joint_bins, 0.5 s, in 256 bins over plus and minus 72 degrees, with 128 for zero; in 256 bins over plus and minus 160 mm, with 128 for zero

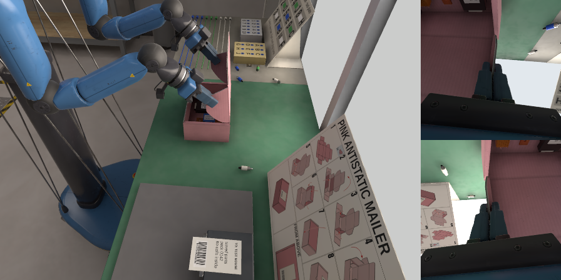R joints -12 -7 122 0 -69 -2, 526 -122 181, 70 15 -70, -23 97 -2, 7. L joints -13 -7 122 -1 -70 0, 524 116 183, 70 -14 -70, 21 98 2, 7. Torso joints 816. Base. Camera 569 -814 731, -5 69 -72, 100 8 1

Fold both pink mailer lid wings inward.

99 112 118 61 164 210 11 99 112 118 62 161 208 11 128 128 128 128
